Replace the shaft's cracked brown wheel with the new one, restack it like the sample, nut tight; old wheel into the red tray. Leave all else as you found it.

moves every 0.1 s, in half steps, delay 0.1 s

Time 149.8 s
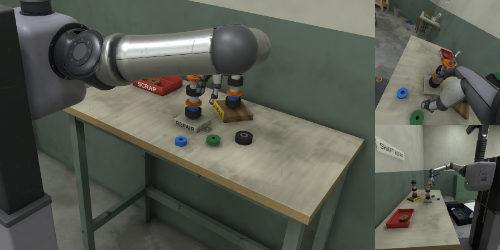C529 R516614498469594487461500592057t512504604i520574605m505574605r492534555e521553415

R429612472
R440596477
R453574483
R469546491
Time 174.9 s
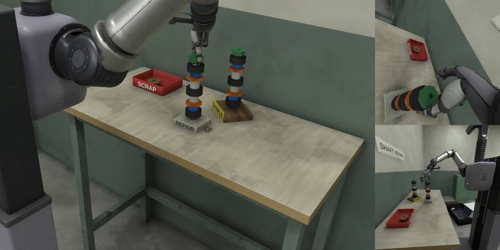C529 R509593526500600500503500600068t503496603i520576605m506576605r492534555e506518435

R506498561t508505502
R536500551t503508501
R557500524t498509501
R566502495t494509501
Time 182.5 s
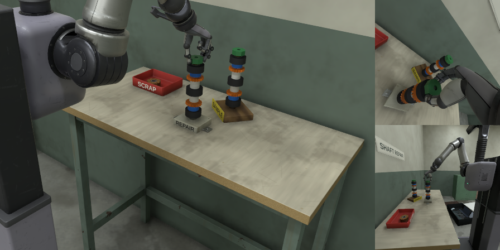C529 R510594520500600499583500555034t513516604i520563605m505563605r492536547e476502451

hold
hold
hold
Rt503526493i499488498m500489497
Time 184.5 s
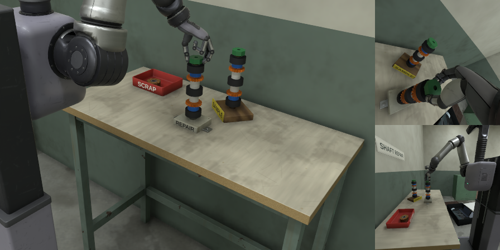C529 R510594520500600500600500497034t511516605i520562606m504562605r492536547e469504463

R499500502500454500500t500498500i500504500m500503500
R499498502500410500500t501492499i500508500m500508500r500499502e535488435
R500498500500374500500t502488499i500510500m501512500r500499504
R497500497500360500500t502491500i500506500m501507500r500498505e592506392
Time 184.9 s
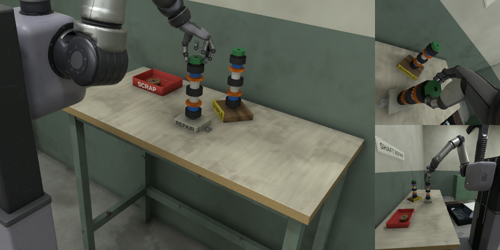C529 R510594521500600500599500516042t511512605i520567606m504567605r492536548e470503460

R494500498500360500500t501497500m501502500r500499505
R494500500501368498500t500501501r500499504
R497500501503374499500t500502500
R499500502503378499500t500502500
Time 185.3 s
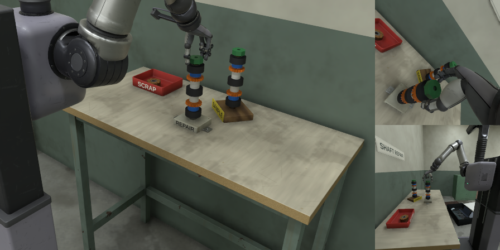C529 R510594521499600499561502579056t512504604i520573606m505573605r492534554e487505442

R499500502502378501500r500500501e671676409
R500500500503372499500e644688442
R503498499502368501500
R503498497502360501500
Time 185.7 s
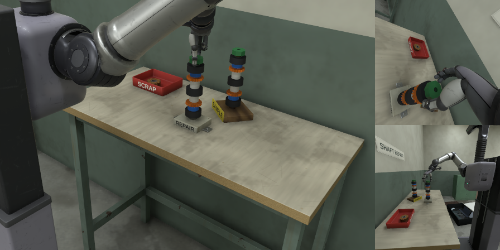C529 R509594521500600498499502600054t512506604i520573606m505573605r492534555e513528428

R501496496502354501500
R498496499504350501500
R496496501505350504500
R493496502505384504500
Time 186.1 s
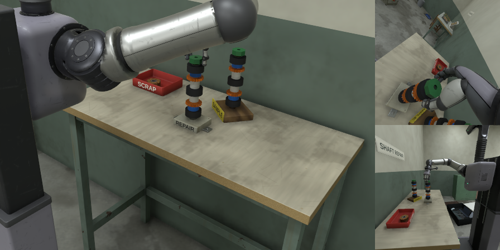C529 R510594520502600498430503572054t512506604i520573606m505573605r492534555e522543434

R493498502503428503500
hold
hold
hold
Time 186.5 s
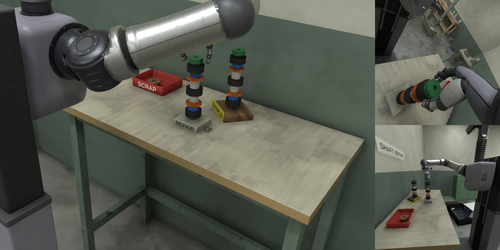C529 R510594521500600500404500529054t512506604i520573606m505573605r492534555e523544444

hold
hold
R498498499500460500500t500507500i500494500m500493500e500508534
R498496499500426500500t500511500i500489500m500488500
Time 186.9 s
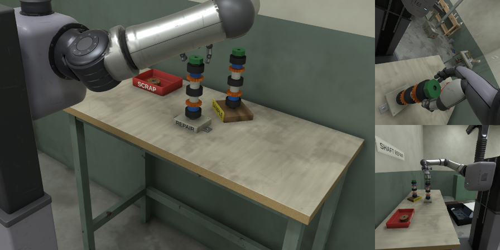C529 R510594521500600500404500527054t512506604i520573606m505573605r492534555e523544445

R499498502500426500500t500507500i500493500m500492500
R497500501t501511499i499495500m500495499r500500499
Rt502524494i499490498m499490496r500500498
R499500497500500500500t502526492i499488497m499488496r500500497
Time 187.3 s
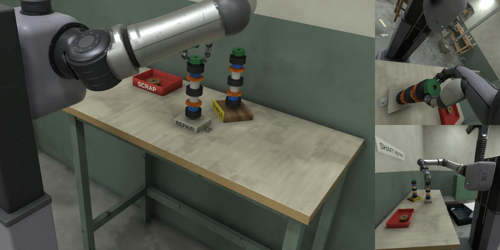C529 R510594521500600500400500493036t513516604i520564606m505564605r492534555e522545453

R496498499500544500500t502525492
R496498499500590500500t502526492i499488497m500488496r500500498
R496498499500626500500i498487497r500500498
R496498499500642500500t503523494i498489498m501490497r500500498e503496384
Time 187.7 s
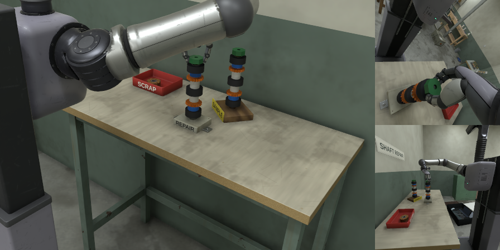C529 R510594521501600500402501519032t511518604i521563605m504562604r492534552e523545449

R496498501500648500500t504520494i498491498m501491497r500500498
R496498501502644501500t504516496i499493499m501493498r500500498
R495498503503606503500t505512497i499495499m500495499r500500498
Rt508509499i499496500m500497500r500501498
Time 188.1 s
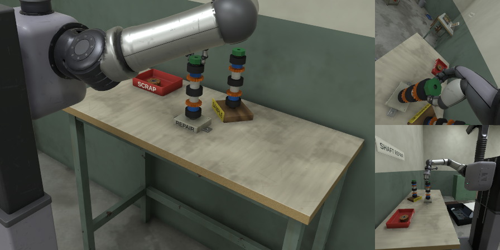C529 R510594521502600498444502583031t507519603i521563605m506562604r492534549e522543432

Rt511507500i498497500
R494496500502510501500
Rt512507499m499499499r500501499
Rt511507499i499497499m499500500
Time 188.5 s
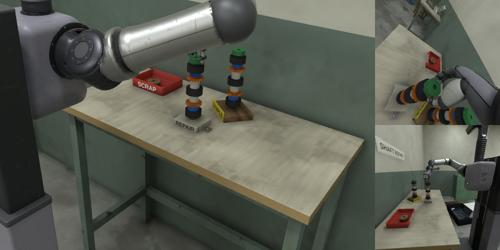C529 R510594521500600500459500591033t507517604i520564605m506562605r492535548e521541427

R494498500
Rt512514497i499494499m500496499
R494496500t512528491i498487497m500490496r500500501
R494496500498506499500t512539483i498480495m500484494
R494496500498534499500t512539482r500501500
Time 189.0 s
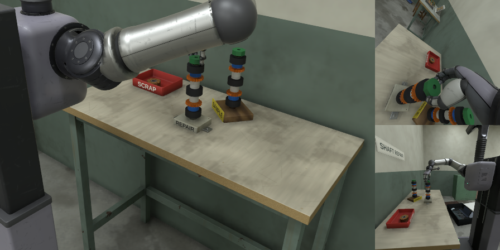C529 R510594521500600500459500591033t509517604i520564605m505561604r492535547e520541427

R494498500498564499500t512541481i497476493m500482494
R492498500501590498500t513541481e459430489
R494498500501598498500t514541480
R496498501502576501500
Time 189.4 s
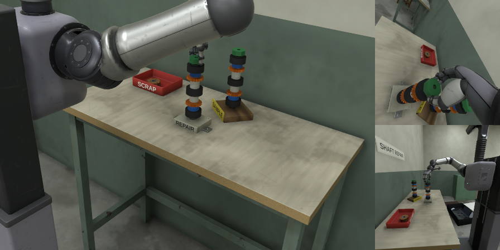C529 R510594521500600499484501599031t507518604i521562605m506560604r492536547e518536426

Rt519542479m498482493
hold
R492496500
Rt521539480m500487495
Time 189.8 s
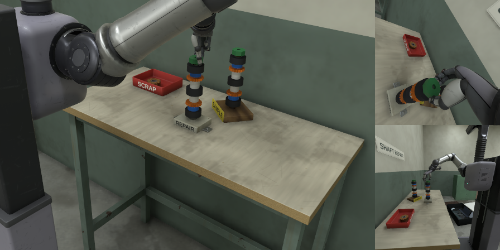C529 R511594520500600500516500599026t505520603i520561605m504557604r492536547e512527427

hold
Rt515530489i497484495m501491497
Rt507511498i499494499m500497499
R489488503t500499500i500501500m500501500
R490462499t500498500i500502500m500502500e498502487
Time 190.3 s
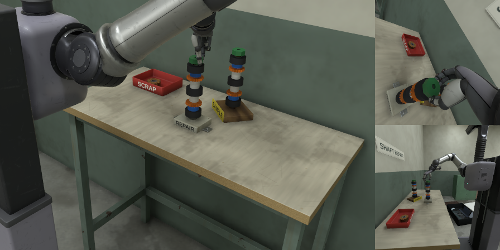C529 R511594520499600500517500599028t504519603i520562605m504557604r492536547e512527427

R496432492499498497500t501497500i500503500m500503500e507522471
R511414472499484497500t502498500i500504500m500503500e527566446
R531416447499466497500t505489500i500511500m500512500r500499503e542606431
R553430424500452500500t506485501i500514500m501515501r500498505e543630428
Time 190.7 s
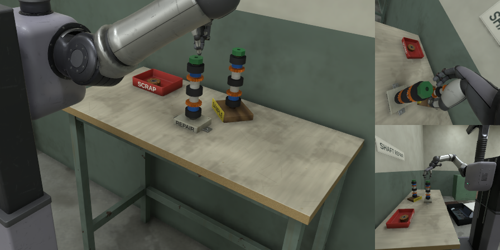C529 R511584519501600500513500599036t504515603i520566605m504561604r492536547e513530423

R565442407500444500500t506488501i500509500r500498506e531626434
R567448399500440500500t504494501m501507500e517604447
R562452400500438500500t503498500r500499503e507578463
R555458412500446500500t502500500r500500502e501548475
